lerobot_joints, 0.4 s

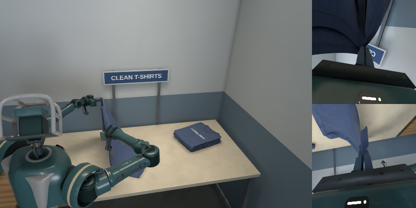R joints 96 33 -94 109 -115 50 -137, 518 14 1149, 51 51 -69, -71 71 0, 5. L joints 74 31 -53 46 74 -23 -14, 812 303 1219, 95 -23 -20, 23 97 0, 2. Torso joints 501. Base. Camera -480 -777 2045, 80 38 -46, 44 -90 3
{"right_j1.pos": 95.9, "right_j2.pos": 32.6, "right_j3.pos": -93.9, "right_j4.pos": 109.1, "right_j5.pos": -115.1, "right_j6.pos": 49.6, "right_j7.pos": -137.1, "right_grip.pos": 4, "left_j1.pos": 74.4, "left_j2.pos": 31.0, "left_j3.pos": -52.6, "left_j4.pos": 46.3, "left_j5.pos": 73.5, "left_j6.pos": -22.6, "left_j7.pos": -14.0, "left_grip.pos": 2, "t1.pos": 501.5, "forward.pos": 0.0, "left.pos": 0.0, "turn_left.pos": 0.0}

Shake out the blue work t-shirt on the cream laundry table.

{"right_j1.pos": 95.8, "right_j2.pos": 27.5, "right_j3.pos": -94.1, "right_j4.pos": 108.2, "right_j5.pos": -116.8, "right_j6.pos": 52.5, "right_j7.pos": -132.6, "right_grip.pos": 3, "left_j1.pos": 71.6, "left_j2.pos": 35.6, "left_j3.pos": -52.6, "left_j4.pos": 49.8, "left_j5.pos": 78.0, "left_j6.pos": -20.7, "left_j7.pos": -16.7, "left_grip.pos": 0, "t1.pos": 502.6, "forward.pos": 0.1, "left.pos": -0.1, "turn_left.pos": 0.0}
